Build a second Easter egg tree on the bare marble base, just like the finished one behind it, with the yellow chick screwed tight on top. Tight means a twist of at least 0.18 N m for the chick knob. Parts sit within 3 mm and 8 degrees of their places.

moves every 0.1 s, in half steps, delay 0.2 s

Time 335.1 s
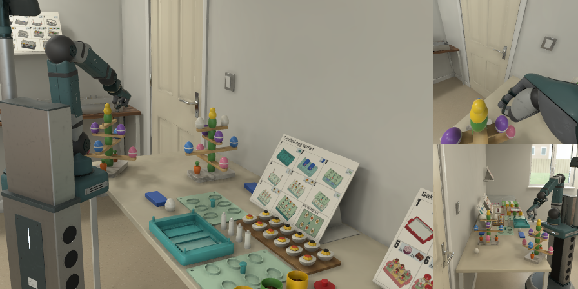C516 R393615783468587537573498569000t510545621i520550625m506544568e371540661

R492498487483472480500
R490498487483472480500
R489496483485472480500
R489496483485470482500
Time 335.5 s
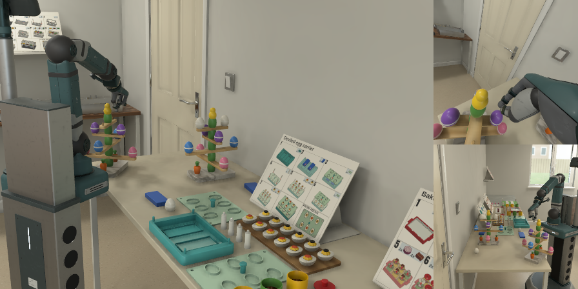C516 R392614779476595520558498581000t510544621i520550625m506544568e371540661

R487498484483470482500
R485500484483470484500
R483498482485470484500
R481500481486468486500
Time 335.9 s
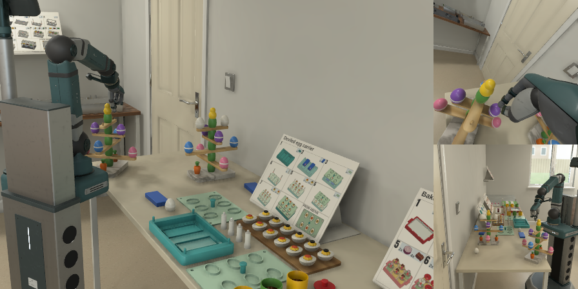C516 R391614775487599505539501592000t510544621i520551626m506544568e372540661

R481502483486468486500
R479504485486468486500
R475506484488468488500
R471510484490466487500
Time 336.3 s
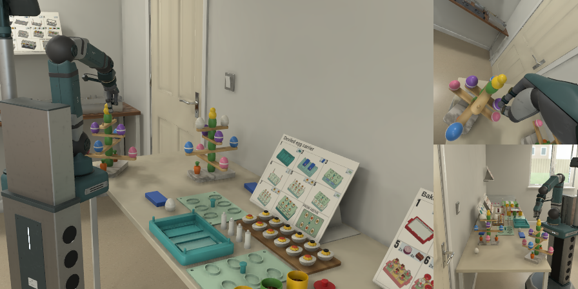C516 R388614771499600492517508598000t510544621i520551626m506544568e372540661

R468514487490466487500
R466518487492466489500
R464520490494464489500
R462524490496464488500
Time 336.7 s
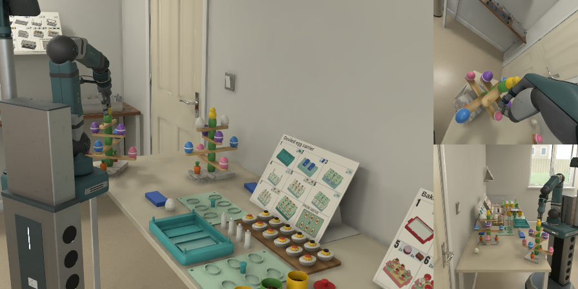C516 R383616767511598485494515599000t510544621i520551626m506544568e373540661

R460528492496464488500
R459532494498464490500
R459536494498464490500
R459540496498464490500
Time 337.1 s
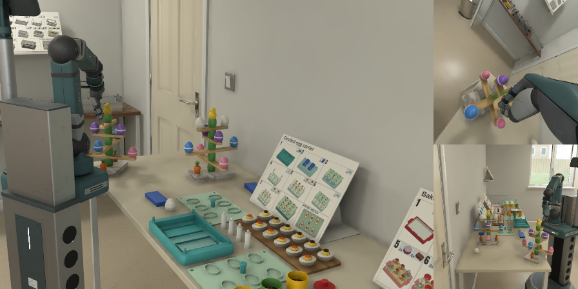C516 R376621765524596487469520593000t510544621i520551626m506544568e374540661

R461542498500464490500
R464546500500466490500
R467550499500466488500
R472556502500464488500
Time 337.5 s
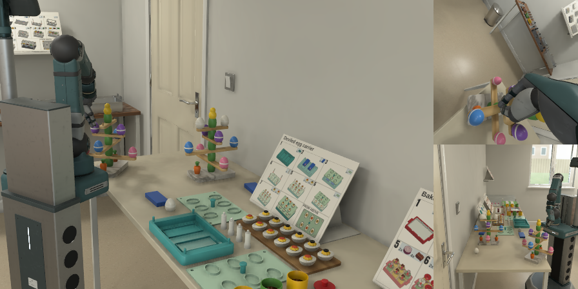C516 R369630765535593494448525582000t510544621i520551626m506544568e375540664

R474560504500464488500
R477560506500466488500
R479560505500466488500
R481560505498464486500
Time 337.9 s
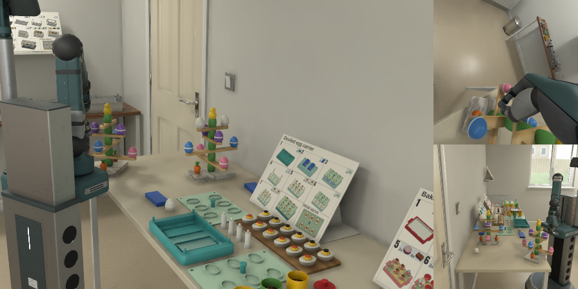C516 R363641766544590505431531565000t510544621i520551626m506544568e374539672

R483560505498464486500
R483560505500466488500
R481556505500466488500t503501501
R481554505500464488500
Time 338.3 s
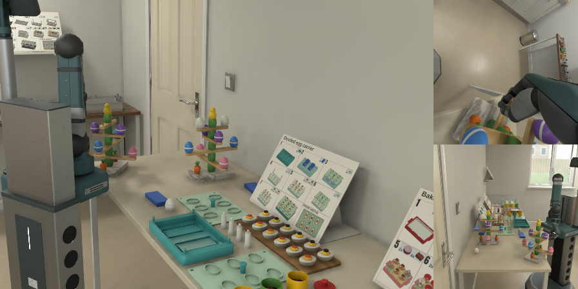C516 R360654768550585516420539545000t510544621i520551626m506544568e372540683

R480552503500464488500
R480552501498464488500t502500500
R480552501498464488500
R482554503500464488500
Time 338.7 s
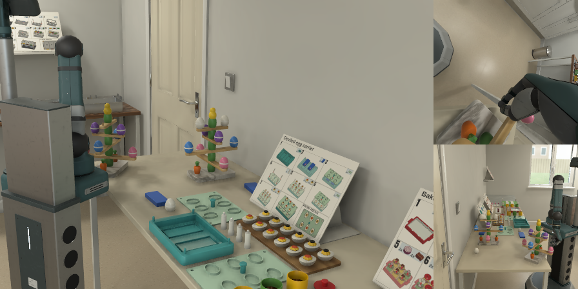C516 R356666769552580529415547523000t511545622i520551626m506544568e368542694

R486554500500466488500
R494550499499476492500
R500542498499484494500
R502526498
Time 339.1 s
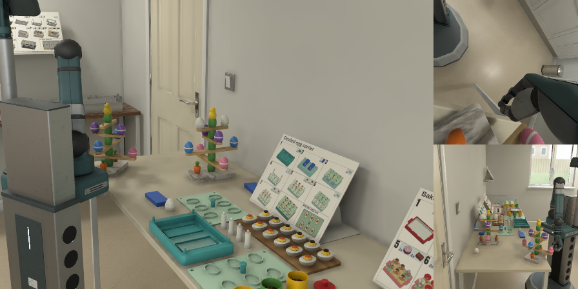C516 R353677770550576542417555500000t511545622i520551626m506544568e364547705

hold
hold
hold
hold
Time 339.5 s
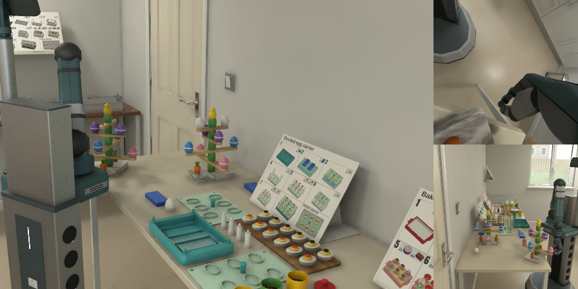C516 R353683770549574545418557494000t511545622i520551626m506544568e362549710

R508500499500502500500
R518502497500504500500
R522502497500506500500
R522502497500506500500
R522502497500506500500
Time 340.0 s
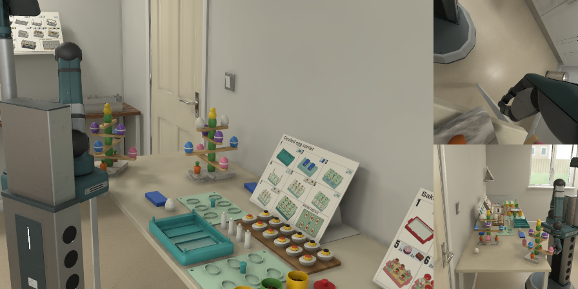C516 R355684770550574544418557496000t511545622i520551626m506544568e363549710

R521502495500506500500
R519502495
R519500493500504500500
R519500493500504500500
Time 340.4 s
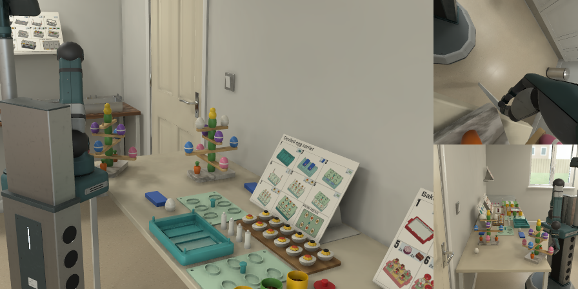C516 R360684769552574542418557500000t511545622i520551626m506544568e365549710

R519500493500506500500t504507498i501491496
R521502493500506500500t506513496i502481491m500500499
R523502492500506500500t505508499i500486494m500500498
R521500495t505502501i501492497m500500499
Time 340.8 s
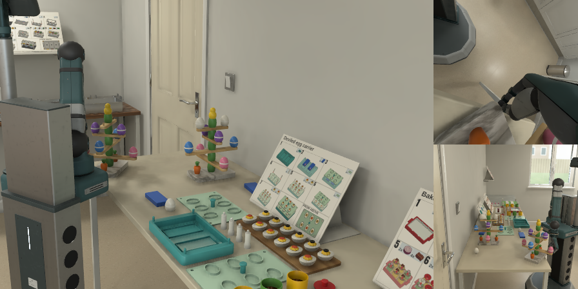C516 R363684768553574541418557502000t510550620i521552626m506544568e366548710

R522500497500504500500t507499502i502496499m500499500
R524500496498506500500m500499502
R526500496500506500500i499495498
R526502498500506500500
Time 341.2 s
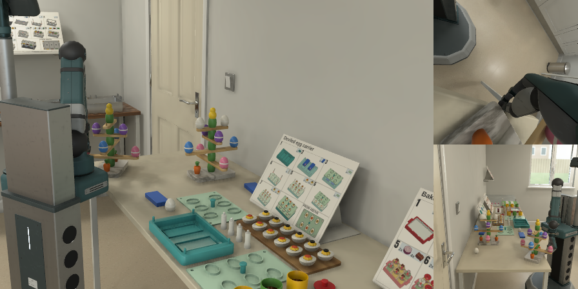C516 R366684766554574539418557505000t510552621i519553626m506544568e367548709

R524502498500506500500t506499502i499493497
R524502500500506500500m500499502
R524502500500506500500
R524502500500506500500
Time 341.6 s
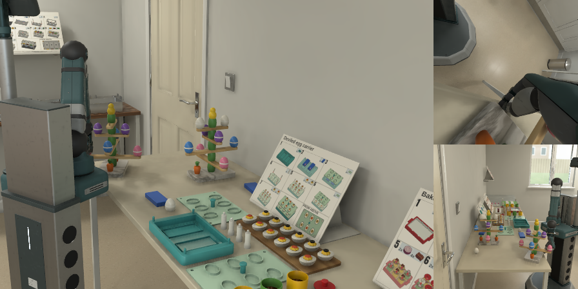C516 R370684765556574537418557509000t509552621i518553626m506544569e369548709

R525502502500506500500
R525502502500506500500
R525500502500506500500
R525502504500506500500
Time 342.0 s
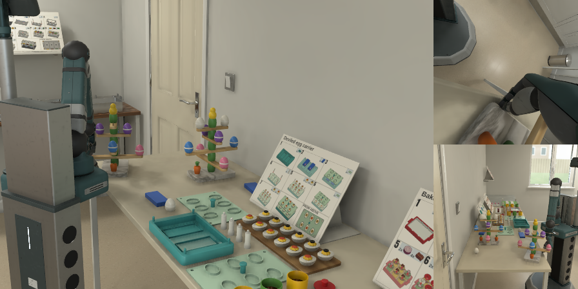C516 R374684765557574534419557512000t509552621i518552625m506544569e371548709

R523502504500506500500
R523502506500506500500
R523502506500506500500
R523502506500506500500
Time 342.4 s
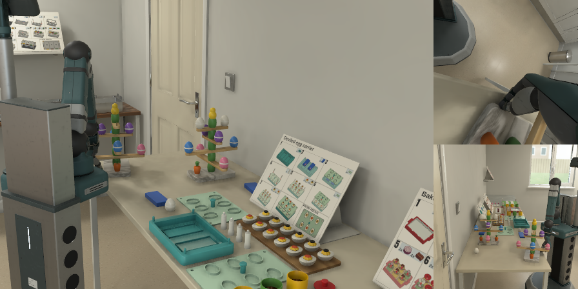C516 R378684765559574532419557515000t509552621i518552625m506544569e372548709

R521502507t507498501
hold
R511502504500502500500t507499500i500492497m500499500
Rt507500500
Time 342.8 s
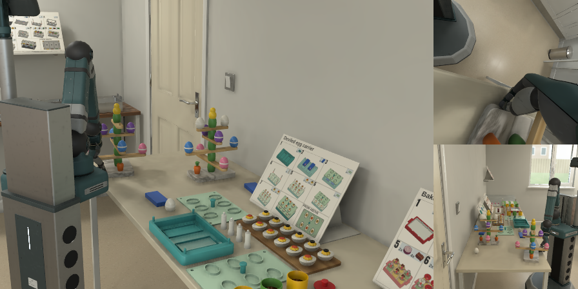C516 R381684766560574530420557518000t509552621i518552625m506544569e373548710

Rt507501501
R503500504t507499502i500495498
R488496498500494500500
R470492493500488500500t507498501m500500501
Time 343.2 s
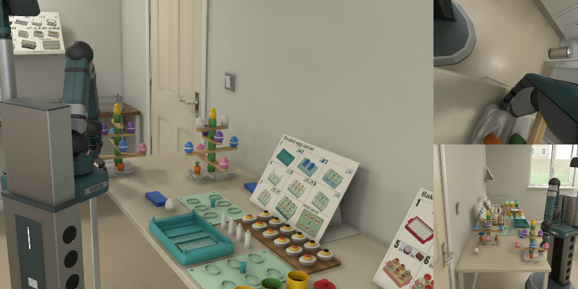C516 R382684766560574529420557518000t508552621i517551625m506544569e374548710

R455482487502486500500t508493502i500503500m500500502
R447466488502488502500t507479503i499517502m500499503
R449438498507494503500t505470503i498525502m500499504
R453416508509498507500t506473502i498523501m500500502
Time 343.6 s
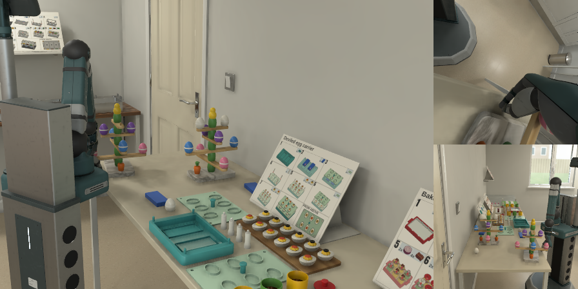C516 R375681764557574535419557512000t508548622i517551624m506544570e372547707

R450406514511500508500t502485500m500500502
R449410524511500508500
R454422544514502510500m500500501
R463440563516504510500
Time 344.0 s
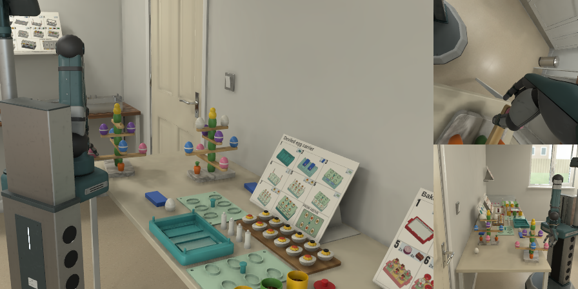C516 R364663766553574541416552514025t515519624i515576626m506543573e371541690

R481468582515508508500
R499494597515510506500
R516516603517510503500
R528528601517510503500
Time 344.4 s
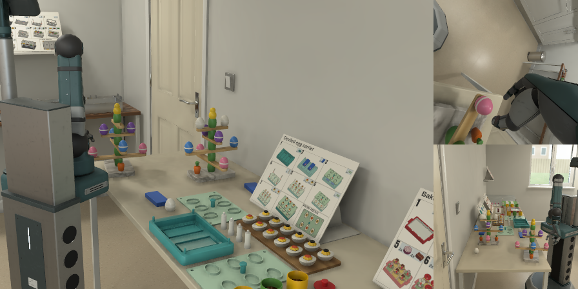C516 R358653781551572547414545523027t515517624i515576626m506543574e371541687

R535532596516510501500
R536530589516508501500
R531524568514506500500
R521516545510504500500
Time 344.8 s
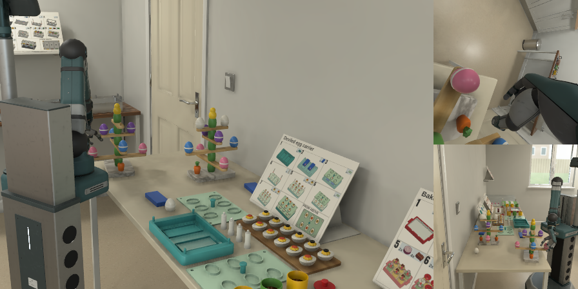C516 R364658803553568550415541535027t515517624i515576626m506543574e369546705

R514508522
hold
hold
hold
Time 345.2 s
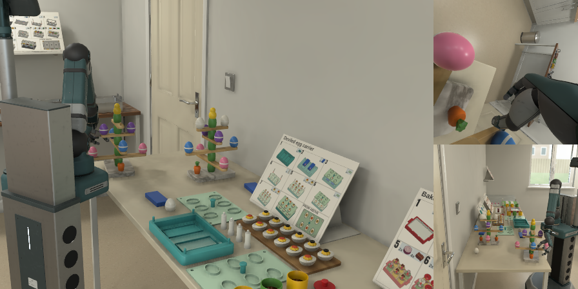C516 R368661811555565552416538539027t515517624i515576626m506543574e370550714

R504500501500500500500
R511500502500502500500
R512500502
R512500502500504500500
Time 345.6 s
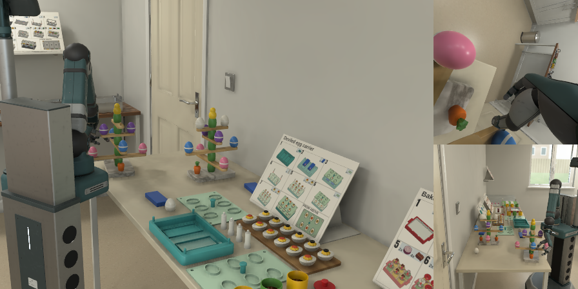C516 R368661811555565552417539539027t515517624i515576626m506543574e370550714

R512500502
R512500502
R509500503500502500500t500498500
R504502501t500496500
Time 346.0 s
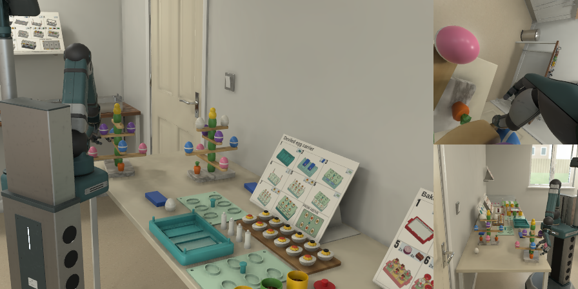C516 R371661812556565551417538541025t515520624i515576626m506543574e371550714

hold
Rt500494501
Rt500493501
R500502502t500492501
R502502502t500491501
Rt500490501
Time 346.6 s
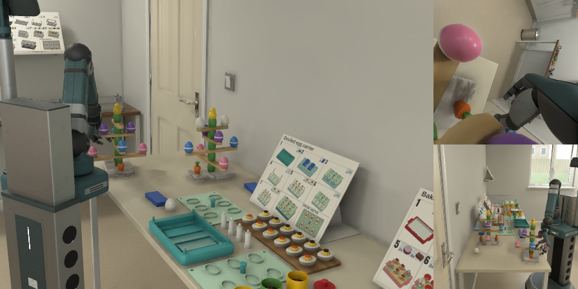C516 R372661812556565551418538542023t515521624i515576626m506543574e371550714

R502502502
Rt500489501
Rt500488501
Rt500488501
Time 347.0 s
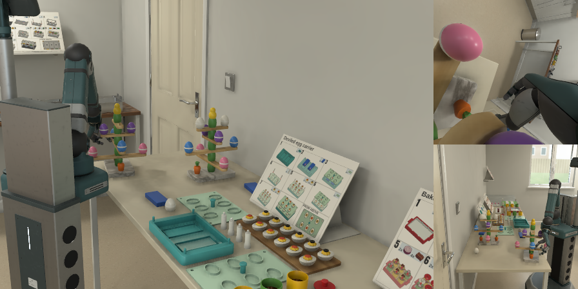C516 R372661812556565551418539542023t515521624i515576626m506543574e371550714

Rt500488501
hold
Rt500489500
hold
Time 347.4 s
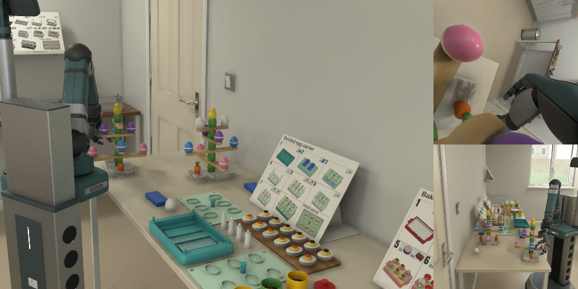C516 R372661812556565551418539542026t515518624i515576626m506543574e371551714

hold
R491498495500498500500t499491500
R476498490500496500500
R468496491500494502500t499494500
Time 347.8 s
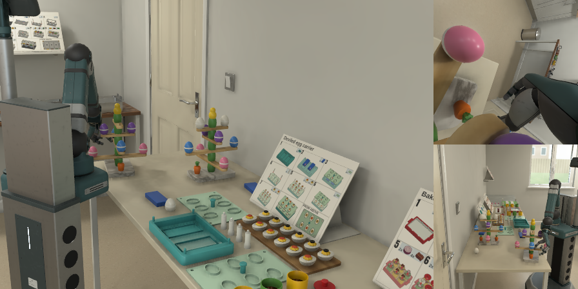C516 R372661812556565551418539542029t516515624i515576626m506543574e371551714

R467494495500496502500t500503500
R476496500t500508500
R488498500t500508500
hold
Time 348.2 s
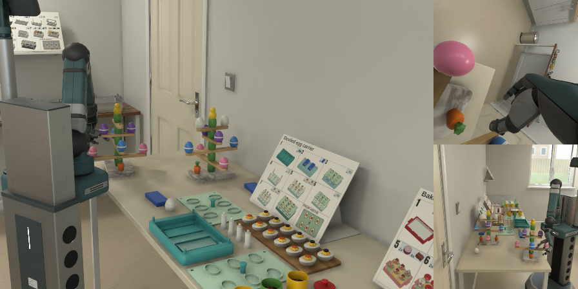C516 R366660811554566553416538539034t515510625i515576626m506543574e369550713

R498500500500500500500
hold
R500500500t500501500
hold
Rt500497501i500505501m500500506
Rt500487501i502515501m499506524
Rt500478500i504522500m498530544
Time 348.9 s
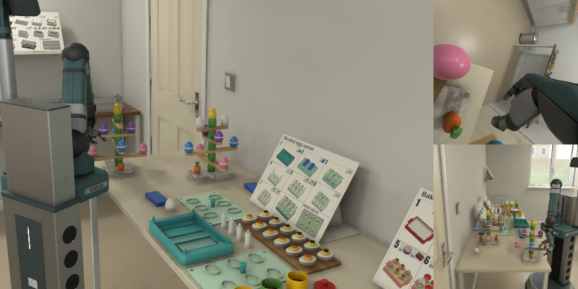C516 R365660811553566553416537539027t515517625i515576626m506543574e369550713

Rt500476497i506520498m497554542
Rt500483497i504515497m498550525
Rm501534506
Rm501516500
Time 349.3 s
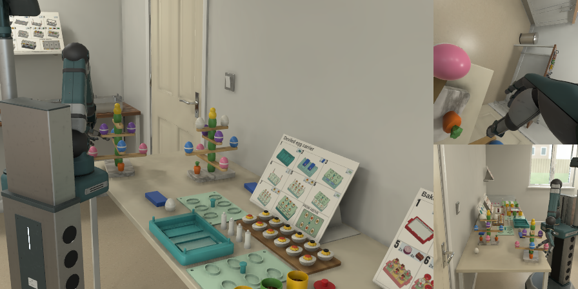C516 R365660811553566553416537539072t515496625i519598626m503570619e369550713

hold
hold
R496480503499506504500t500511502i500492502m500494500
R493458509496512511500t500517502i500483502m500488500
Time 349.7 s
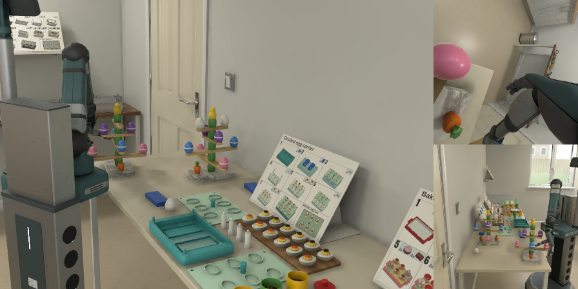C516 R365660811553566553416537539096t515488623i521606624m504605625e369550713

R494436525494520515500t500515501i500485501m500488500
R501426542493526519500t500510500i500490500m500488500
R519432556493530519500t500510500i500490500m500488500
R538446559493532519500t500505500i500490500m500488500
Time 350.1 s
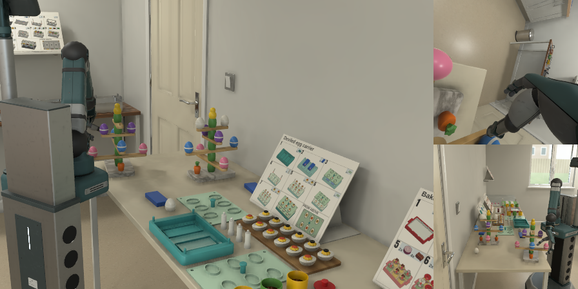C516 R364652813553571547417533545075t515502625i521591626m504595625e369548710

R558466558495534517500t500504500i500497500m500495500
R575482553496534515500t500503500i500497500m500495500
R590496544498536514500
R599506537500536514500t500503500
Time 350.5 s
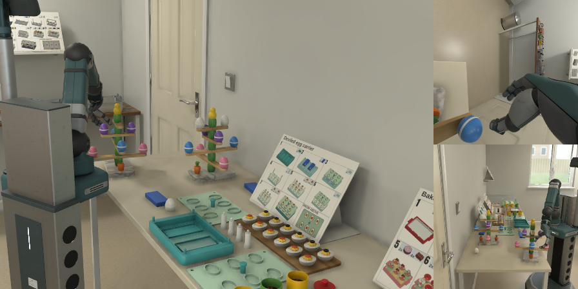C516 R371641824552580530426524562056t515510625i521581626m504582625e371551714

R606512532500536512500t500503499i500497499
R610518527500536512500t500510499i500492499m500496499
R611520521502536512500t500501500i500501500m500500499
R611520513504536512500t500498500m500501500
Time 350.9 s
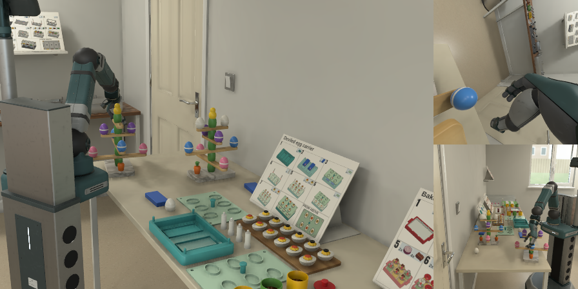C516 R391642832549586515443519580050t515514625i521579626m504579625e378556722

R612522507506536511500
R612524503506536511500
R611526499506534511500
R611526497506534511500
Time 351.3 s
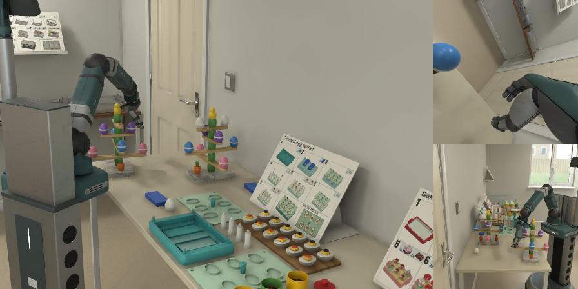C516 R414647835543590504465513593048t515515624i521579626m504579625e386561728

R613526496508536511500
R614530494508536511500
R614532492508534511500
R612532492508534511500
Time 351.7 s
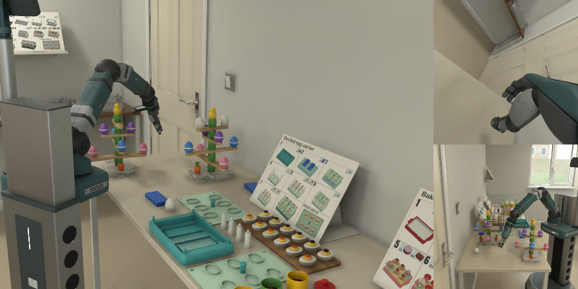C516 R436653835535594497490507599049t515514624i521580626m504579625e396567732

R612530492508536511500
R614530492508536513500
R614530492508534513500
R614532490508534511500
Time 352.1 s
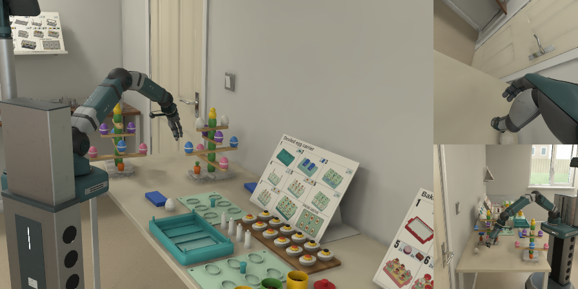C516 R460659834525597494516502599049t515514624i521580626m504579625e407576735

R610534491508534513500
R602536492506532513500
R580530493506524509500
R554522496505516505500
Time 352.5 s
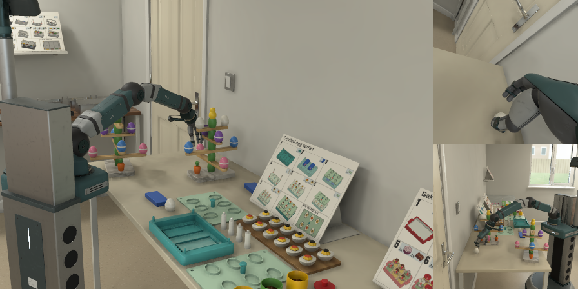C516 R483666832513599494541500591049t515514624i521580626m504579625e419592737

R528510498
hold
hold
hold
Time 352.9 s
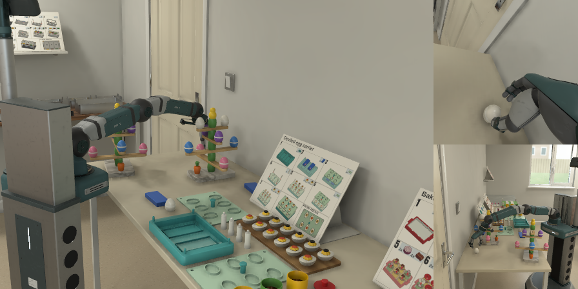C516 R495671832507600495552500585049t515514624i521580626m504579625e425607738

R502516498500500500500
R501532496
R501540496
R501538496t500505500i500495500m500495500
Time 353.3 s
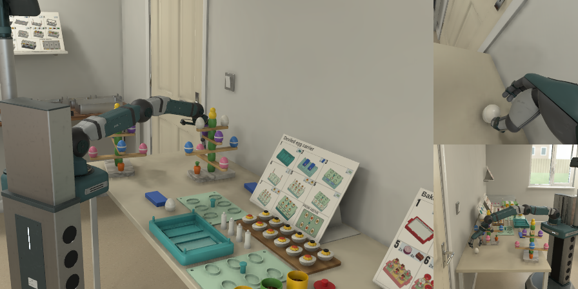C516 R495672831507600496552500585049t515514624i521580626m504579625e425607738

R501536496
R499530496t500505500i500495500m500495500
R500516498t500504500i500494500m500495500
Rt500504500i500494500m500495500
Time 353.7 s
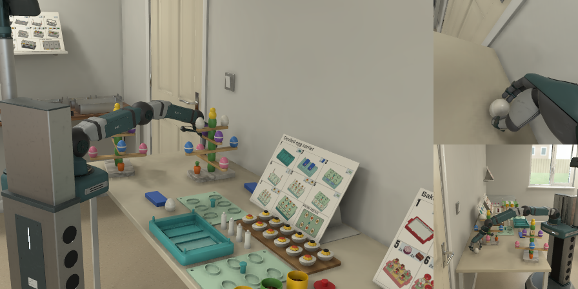C516 R496681830507600495552500585043t515518624i521576626m504576625e426610738

Ri500494500m500495500
Rt500499500i500499500m500495500
Rt500503499i500497499m500500499
Rt501509498i500494498m500499499
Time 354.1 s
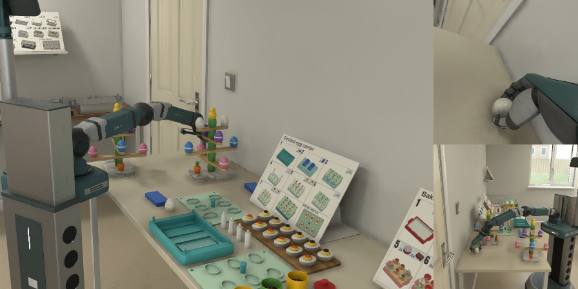C516 R496683830508600495552500585034t515520624i521570626m504570625e426610739

R500496500t501511498
R500482500
R500462500i500494499m500498500
R501440496500502500500t500509499
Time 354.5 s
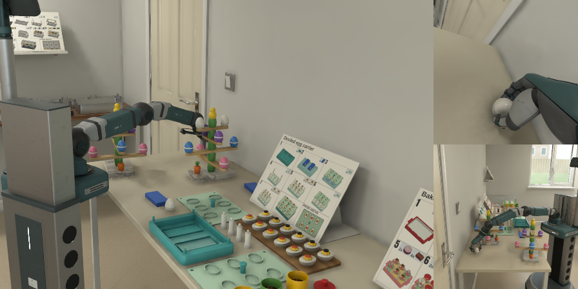C516 R496682830508600495552500585033t515521624i521569625m504570625e426610738

R501422492m500497499
R501406484
R502400477500502500500i500493499
R504398473t501510498
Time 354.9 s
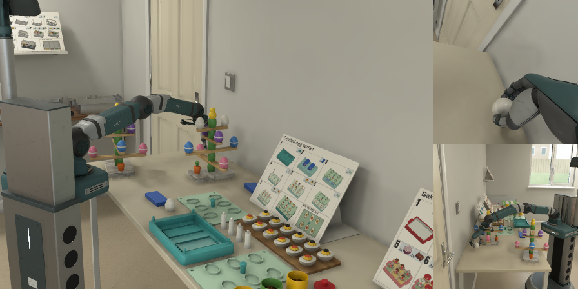C516 R496668829508600496553500585033t515522624i521570625m504570625e425603737

R504398473498502500500t501511498i499493498
R504398473498504502500i499492498m500497499
R504398473t501512498
R504398471500504500500
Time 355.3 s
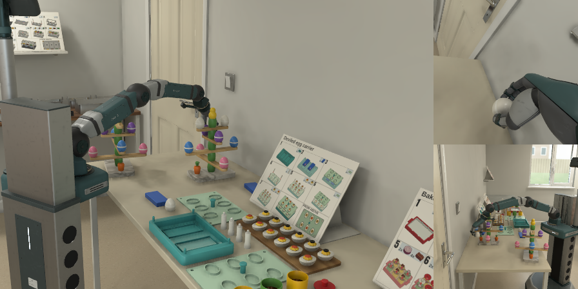C516 R497647824508600495554500584032t515522624i521569625m504570625e424590733

R504400471
R504404473500502500500i500491498
R504410475500502500500
R503430479
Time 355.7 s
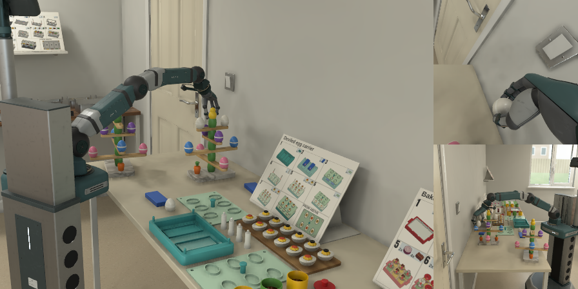C516 R497625818507600495557500582032t515522624i521569625m504570625e422582728

R502452486500502500500
R501478494
hold
R500500500
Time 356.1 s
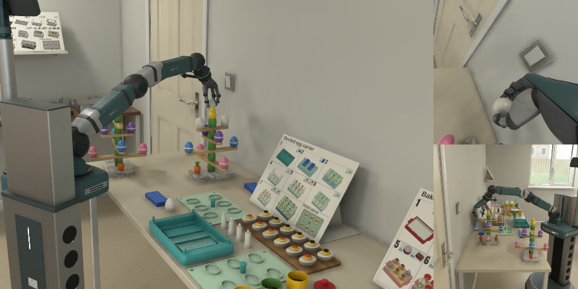C516 R498611814508600496558499582032t515522624i522569625m504570625e422580727

hold
hold
B494500500
B482500500
R499496496500500500500 B469500500
